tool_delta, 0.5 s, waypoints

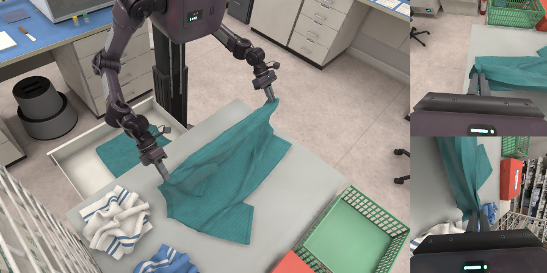R -81 833 453, 49 71 -51, 48 -71 -52, 5. L 369 834 881, 47 72 -50, -73 0 -69, 4. Base. Camera 1816, 5 79 61, 100 -7 0

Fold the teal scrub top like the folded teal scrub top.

R500417501508500499502 L417500503500492500496 B500500500
